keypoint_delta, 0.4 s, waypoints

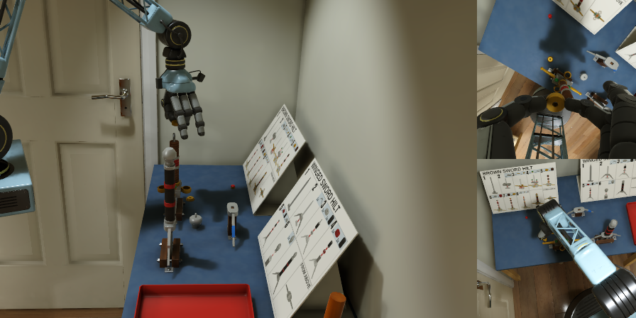R -171 498 1510, 4 100 -2, 56 -4 -83, 28, tips 0 -29 157, 30 94 176, 0 23 160, -30 99 175. Camera 791, 2 37 93, 100 -4 0

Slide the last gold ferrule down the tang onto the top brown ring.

R497499454507499486490500510t500503499i500501500m500495498r500500500
